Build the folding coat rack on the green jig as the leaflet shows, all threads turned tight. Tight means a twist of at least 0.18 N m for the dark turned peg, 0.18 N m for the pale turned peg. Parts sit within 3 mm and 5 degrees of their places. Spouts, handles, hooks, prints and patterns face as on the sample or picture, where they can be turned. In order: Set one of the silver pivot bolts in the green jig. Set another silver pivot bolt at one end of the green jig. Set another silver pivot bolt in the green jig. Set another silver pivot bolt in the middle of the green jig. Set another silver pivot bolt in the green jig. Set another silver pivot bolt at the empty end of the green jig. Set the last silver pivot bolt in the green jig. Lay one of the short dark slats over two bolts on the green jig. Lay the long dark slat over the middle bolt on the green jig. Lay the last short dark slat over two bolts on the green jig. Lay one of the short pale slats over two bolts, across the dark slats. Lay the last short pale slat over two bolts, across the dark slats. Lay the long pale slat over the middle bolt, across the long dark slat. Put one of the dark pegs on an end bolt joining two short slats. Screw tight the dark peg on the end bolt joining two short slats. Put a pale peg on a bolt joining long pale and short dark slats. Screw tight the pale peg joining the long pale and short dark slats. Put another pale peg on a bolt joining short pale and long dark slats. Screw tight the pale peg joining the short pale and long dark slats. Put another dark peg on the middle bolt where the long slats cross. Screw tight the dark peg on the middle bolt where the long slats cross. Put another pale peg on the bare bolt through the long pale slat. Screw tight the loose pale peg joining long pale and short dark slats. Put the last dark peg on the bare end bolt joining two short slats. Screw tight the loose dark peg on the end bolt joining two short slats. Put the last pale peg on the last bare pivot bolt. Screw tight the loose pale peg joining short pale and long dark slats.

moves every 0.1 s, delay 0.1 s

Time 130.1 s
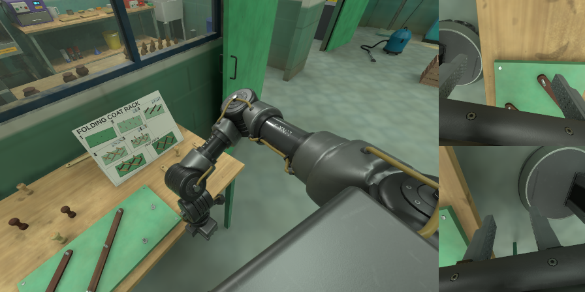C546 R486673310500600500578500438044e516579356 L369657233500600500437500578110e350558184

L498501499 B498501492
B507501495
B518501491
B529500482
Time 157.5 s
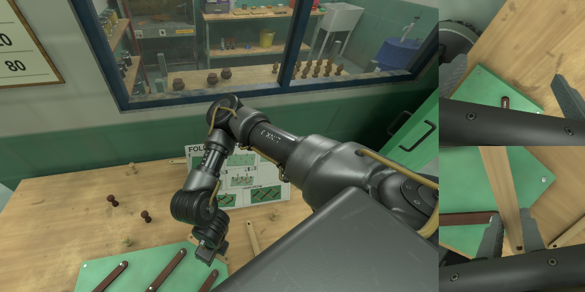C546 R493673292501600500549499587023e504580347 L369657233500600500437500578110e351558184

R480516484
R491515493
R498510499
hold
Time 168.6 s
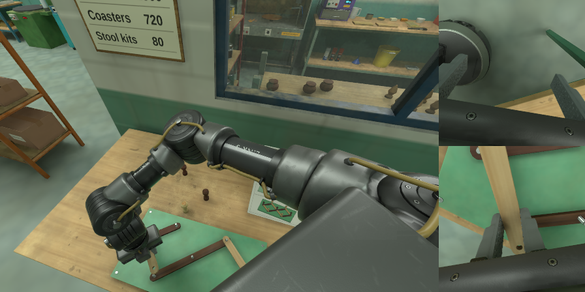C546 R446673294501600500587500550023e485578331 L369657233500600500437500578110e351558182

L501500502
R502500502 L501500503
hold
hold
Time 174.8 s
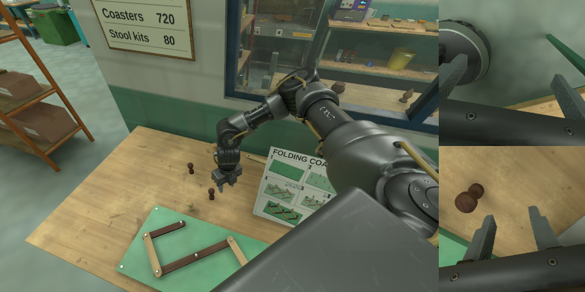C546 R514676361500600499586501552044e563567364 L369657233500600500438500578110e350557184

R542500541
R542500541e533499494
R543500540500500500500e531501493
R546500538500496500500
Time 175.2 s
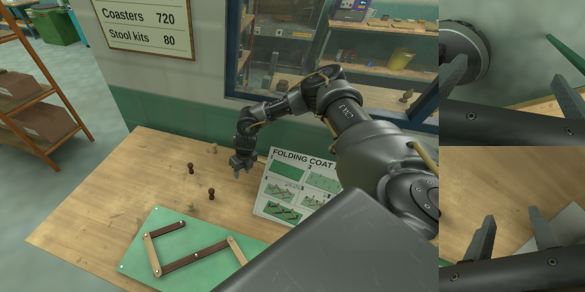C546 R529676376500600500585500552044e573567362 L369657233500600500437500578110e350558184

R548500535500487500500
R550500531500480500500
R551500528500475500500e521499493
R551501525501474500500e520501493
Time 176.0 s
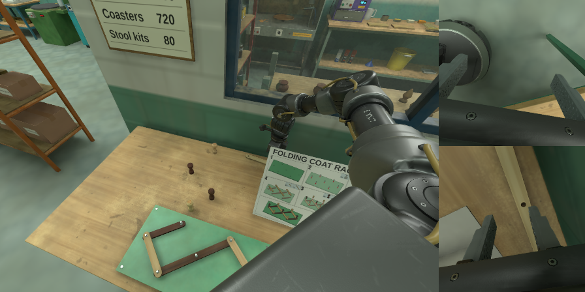C546 R569678399500600499548501588044e589569357 L369657233500600500437500578110e350558184

R505505502
R501501500501499499500
hold
hold
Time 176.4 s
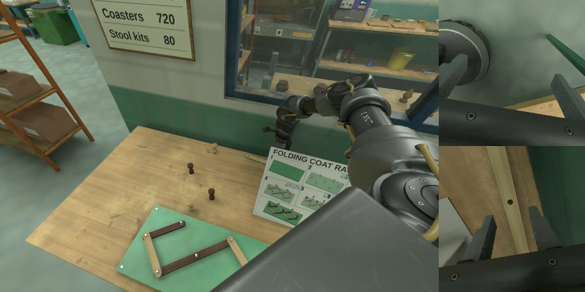C546 R572680400500600500543500590044e589569357 L369657233500600500437500578110e350558184

R500505500500500501500
R499511499
R498519499
R498523499500499500500
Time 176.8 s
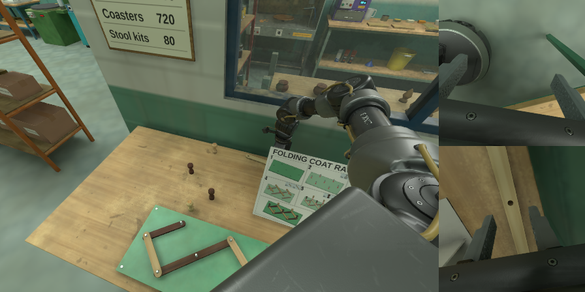C546 R571683400500600500543500590044e588572357 L369657233500600500437500578110e350558184

R499523499
R500519500
R500515501
R500511500
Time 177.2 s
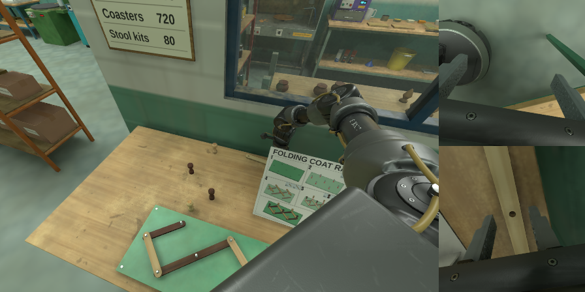C546 R571692400500600500543500590044e584579357 L369657233500600500437500578110e350558184

R500506499
hold
hold
R500499500500500500460
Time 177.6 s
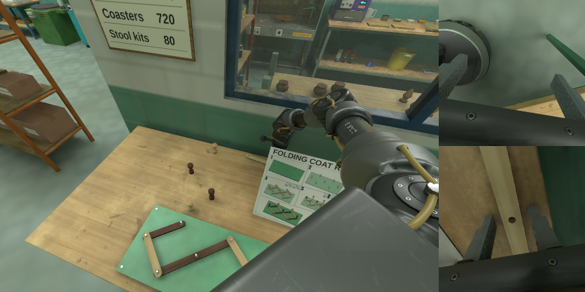C546 R571694400500600500543500590044e583580357 L369657233500600500437500578110e350558184

R500499500500500500460
R500500500500500500460
R500500500500500500467
hold
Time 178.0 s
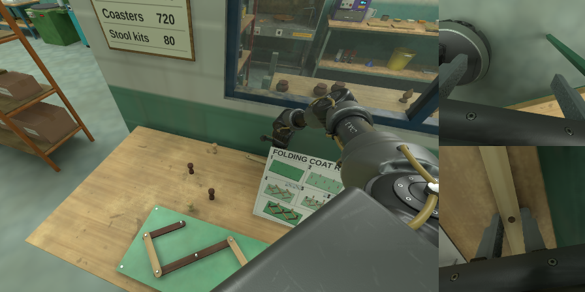C546 R571694400500600500543500590023e583580357 L369657233500600500437500578110e350558184

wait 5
R500492500
R499483500
R495470499500501500500
R488461497
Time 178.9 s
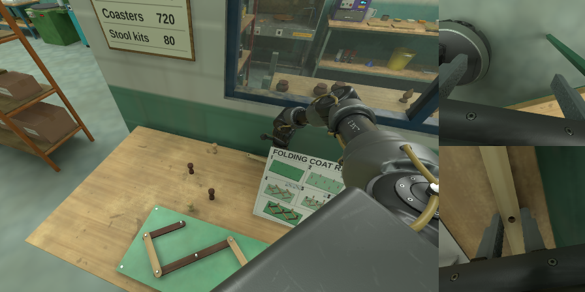C546 R571691400500600500543500590023e585577357 L369657233500600500437500578110e350558184

R475458494500502500500
R463463491
R452474488499502500500
R447484487
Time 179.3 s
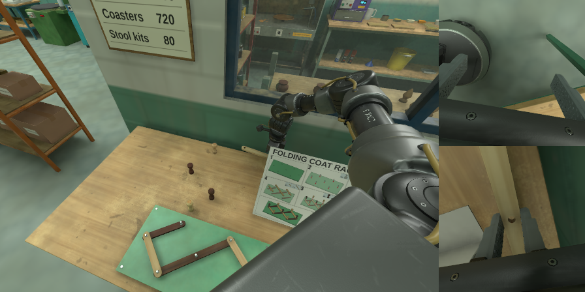C546 R559674397500600501545500589023e587565359 L369657233500600500437500578110e350558184

R444493486
R445498486500501500500
R445500482500502500500e464501509
R445499480
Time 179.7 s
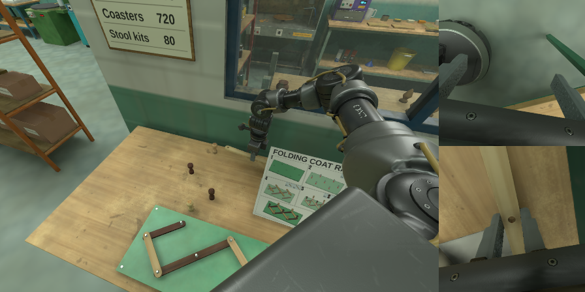C546 R539671392500600500546500589023e578566361 L369657233500600500437500578110e350558184

R447499476
R449500472
R453500467
R458500462
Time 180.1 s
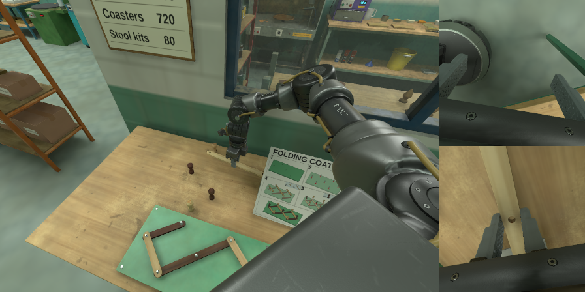C546 R517671383500600500547500588023e564567364 L369657233500600500437500578110e350558184

R464500456500501500500
R469500452499503500500
R474500448499507500500
R478499447500510500500
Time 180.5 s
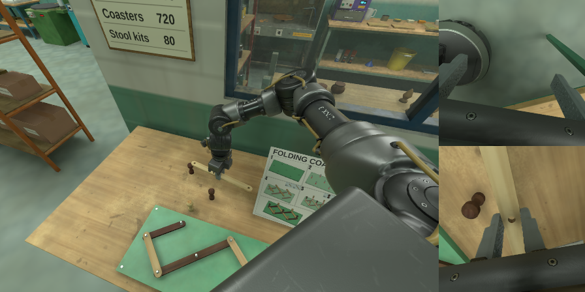C546 R502671366500600500549500587023e553569364 L369657233500600500437500578110e350558184

R482499445500512500500e477508497
R485500444499512500500e474508496
R486500443499512500500
R487500443500512500500
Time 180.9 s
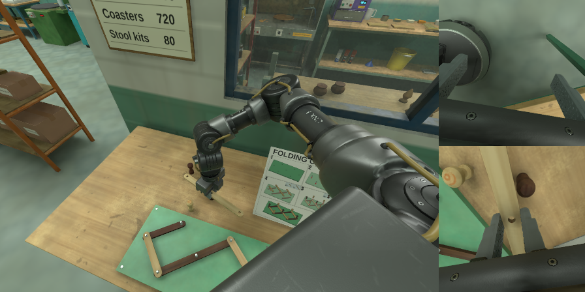C546 R494671344500600500562500579023e543573363 L369657233500600500437500578110e350558184

R487500443500512500500
R486501444500512500500e453503487
R486503443499512500500e448503482
R487505445499512500500e447504477
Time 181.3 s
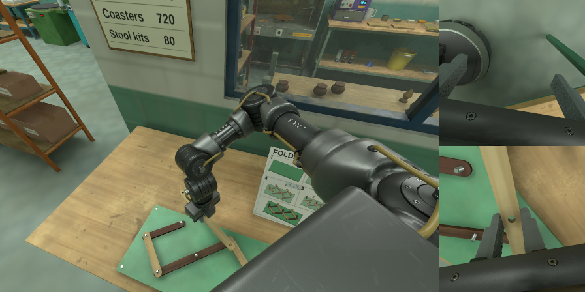C546 R488671320500600500574500567023e528578358 L369657233500600500437500578110e350558184

R489509450499511500500e451507474
R491512458500510500500
R494514472500508500500
R497514485500505500500
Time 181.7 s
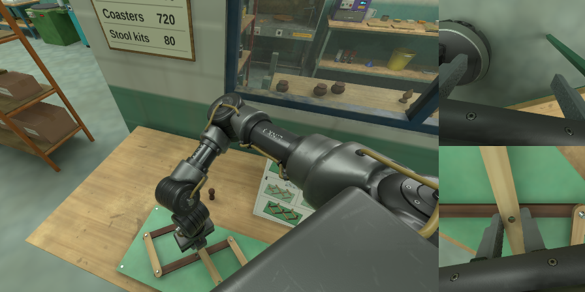C546 R483675300500600500584500555023e508580349 L369657233500600500437500578110e351558184

R499509495
hold
hold
hold
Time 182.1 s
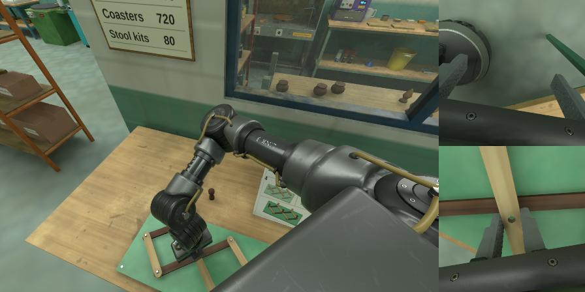C546 R482679296500600500586500551023e505584346 L369657233500600500437500578110e350558184

R501504500
R501508500500500499500
R501510500
R500508500
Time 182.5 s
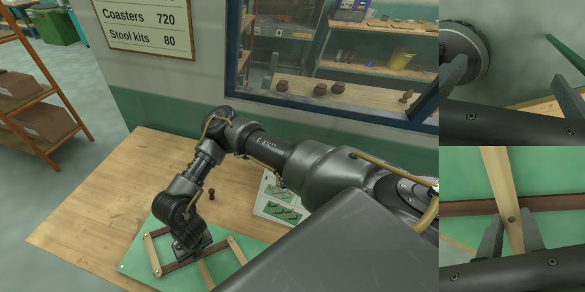C546 R482680296500600500586500551023e506586346 L369657233500600500437500578110e350558184

R500506500
R500505500
hold
hold
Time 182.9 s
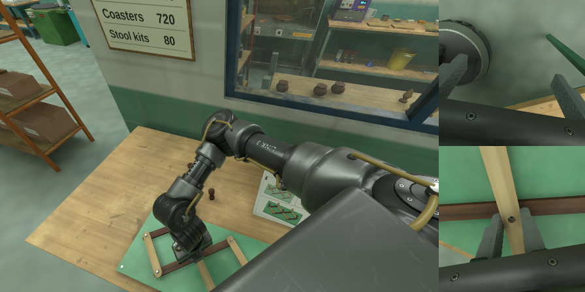C546 R482683296501600500586499551023e506588345 L369657233500600500437500578110e350558184

hold
R500505500
R500509500
R501510500
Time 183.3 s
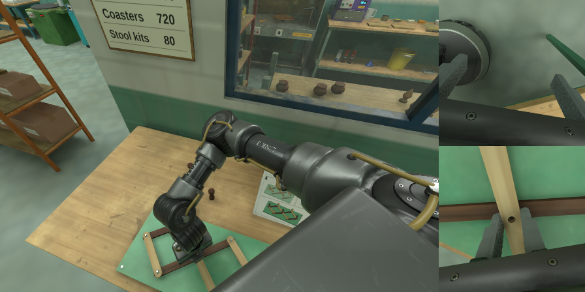C546 R482685296501600500586499551023e507590345 L369657233500600500437500578110e350558184

R500507501
R500504500
hold
hold
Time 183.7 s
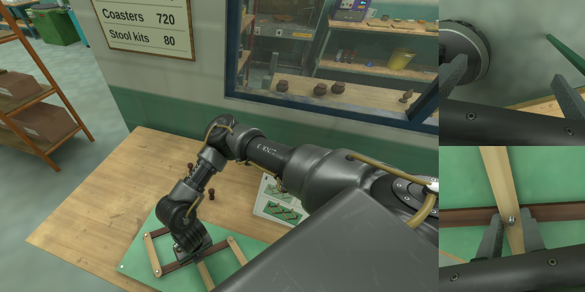C546 R482687296500600500586500551023e507591344 L369657233500600500437500578110e350558184

R501500500500500500513
hold
hold
hold
R500499500500500500511
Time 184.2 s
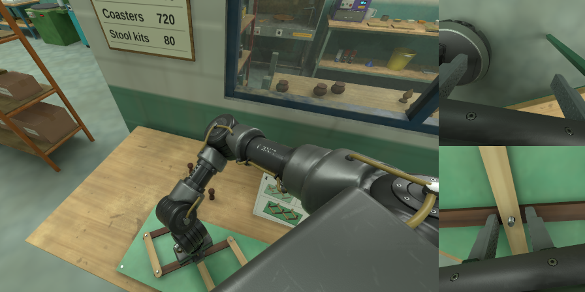C546 R482687296500600500586500551036e507591344 L369657233500600500437500578110e350558184

R500493500
R500484500
R500474500
R500469500
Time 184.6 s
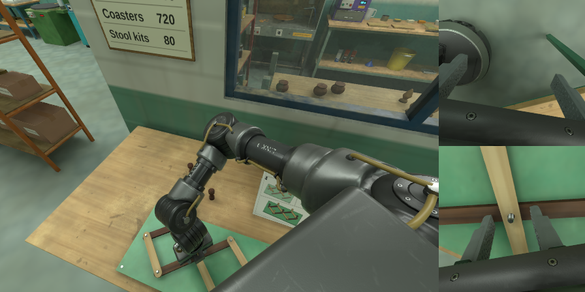C546 R482683296500600500586500551047e506587345 L369657233500600500437500578110e350558184

R500472500
R500480500
R500490500
hold
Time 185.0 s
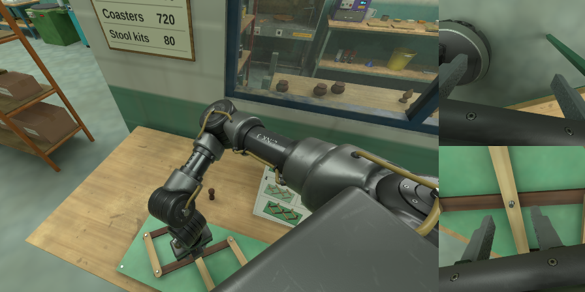C546 R482673296500600500586500551047e504580347 L369657233500600500437500578110e350558184

hold
hold
B496500497
R500500500 B486500488
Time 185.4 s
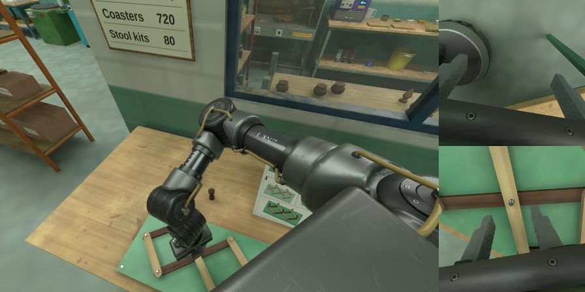C546 R482673296500600500586500551047e504580347 L369657233500600500437500578110e350558184

B471501475
L503498498 B457501463
R505498497500501501500 B447502456
L504497498 B442502452
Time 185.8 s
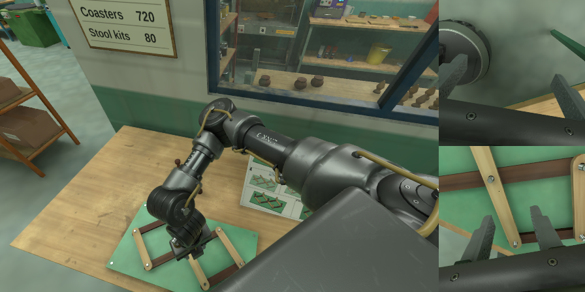C547 R482673296501600500586500551047e505580346 L369657233500600500438500578110e351558184

B442503451
B447502455
L497502501 B456502464
B468501474
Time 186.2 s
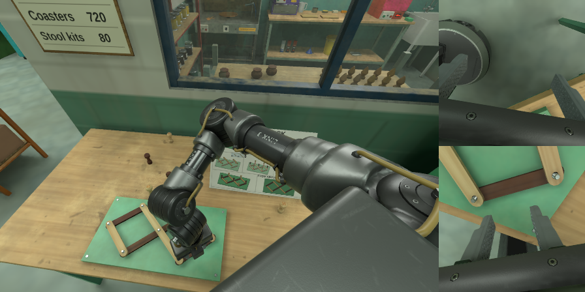C546 R482673296500600500586500550047e504581348 L369657234500600500437500578110e350558185

B483501486
R498501502 L499501501 B499500494
B516500488
B531500476
